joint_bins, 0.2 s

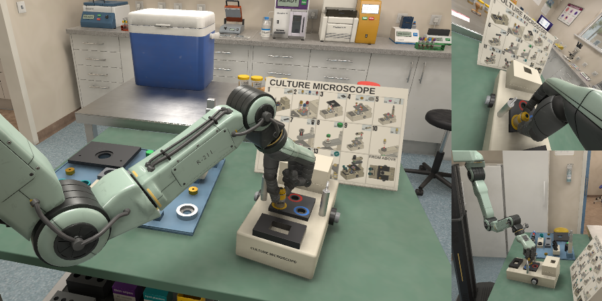R joints 57 21 95 1 -79 -2, 441 -514 117, -1 -1 -100, 58 -82 0, 8, tips 19 36 150, 22 73 150, 8 53 85, -13 50 75. Torso joints 743. Camera -233 -367 561, 89 -2 -45, -1 -100 3

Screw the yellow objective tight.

128 128 128 128 128 128 25 125 114 131 125 142 131 128 128 128 128 128 128 128
